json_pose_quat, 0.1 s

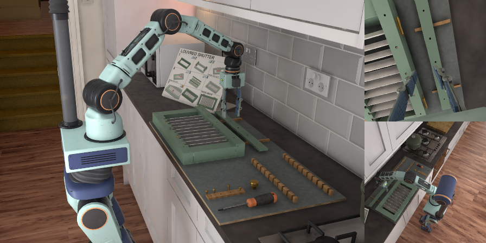R 610 162 110, 1 -1 -100, 100 0 1, 52. Base. Camera -135 -1335 712, 30 88 -36, 95 -32 1
{"arm": {"position": [0.610, 0.162, 0.110], "rotation": [0.007, 0.709, 0.705, 0.002], "gripper": 0.052}, "base": [0.000, 0.000, 0.000]}

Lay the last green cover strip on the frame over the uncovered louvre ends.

{"arm": {"position": [0.643, 0.162, 0.093], "rotation": [0.005, 0.709, 0.705, -0.001]}}
